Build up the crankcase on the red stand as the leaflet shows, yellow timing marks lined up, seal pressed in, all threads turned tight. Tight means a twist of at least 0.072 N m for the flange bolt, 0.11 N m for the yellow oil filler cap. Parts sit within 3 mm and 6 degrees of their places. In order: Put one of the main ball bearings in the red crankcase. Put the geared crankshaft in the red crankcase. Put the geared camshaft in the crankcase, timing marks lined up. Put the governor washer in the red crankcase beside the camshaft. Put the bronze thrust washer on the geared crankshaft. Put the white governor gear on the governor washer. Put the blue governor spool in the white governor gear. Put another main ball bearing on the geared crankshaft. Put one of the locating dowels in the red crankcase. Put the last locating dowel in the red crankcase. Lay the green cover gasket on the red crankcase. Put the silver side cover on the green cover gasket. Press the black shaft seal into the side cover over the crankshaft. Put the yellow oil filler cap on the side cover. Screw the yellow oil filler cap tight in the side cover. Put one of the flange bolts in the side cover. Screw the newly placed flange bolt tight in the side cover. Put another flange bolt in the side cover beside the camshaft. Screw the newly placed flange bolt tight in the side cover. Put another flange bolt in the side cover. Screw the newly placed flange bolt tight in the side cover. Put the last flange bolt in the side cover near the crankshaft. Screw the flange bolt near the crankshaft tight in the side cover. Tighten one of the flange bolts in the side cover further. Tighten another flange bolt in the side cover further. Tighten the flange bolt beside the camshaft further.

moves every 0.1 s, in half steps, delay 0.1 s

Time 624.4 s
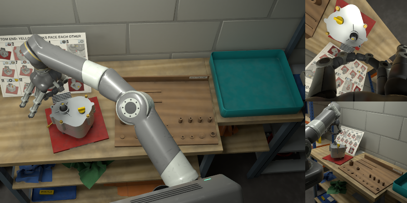C557 R415796446500600503424502435000t500489658i530615665m500508660r470615665e499731391

R500500500i500497502r500497502
hold
R501500496t500501499m500497498 B501500500
R503500490r500499501 B504500500
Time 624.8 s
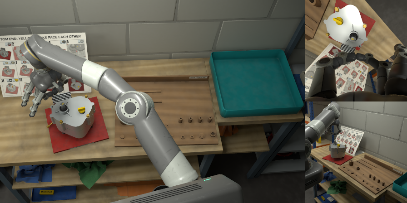C557 R415796446500600504424502435000t500489658i530611667m500508660r470611667e499731392

R504500486 B507500500
R504500485 B509500500
R503500480 B511500499
R505498474 B512500499
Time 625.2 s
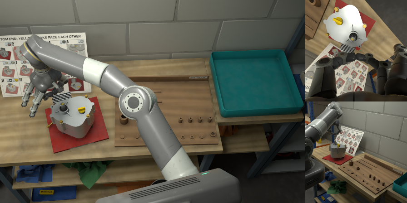C557 R415796446500600504424502435000t500488658i530611667m500508660r470611668e502728396

R507500473t500501499 B513500500
R507500473e523492508 B515500500
R505498472 B515500500
R505500472 B514500499
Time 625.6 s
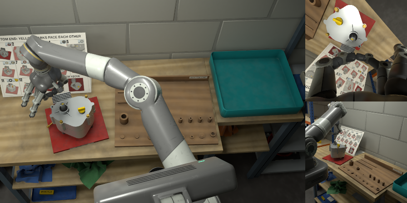C557 R415796446500600504424502435000t500488658i530611667m500508660r470611668e506725404

R507498473m500498498 B514500499
R505498474t500501499 B513500500
R503502480m500498499 B511500500
R505500483 B508500500
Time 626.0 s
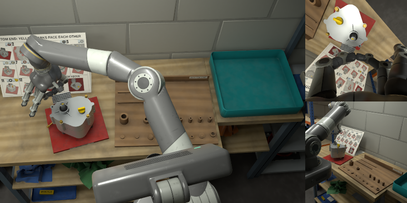C557 R415797447500600504424502435000t500488657i530611667m500508660r470611668e508722409

R504498486 B506500500
hold
R501500498
hold
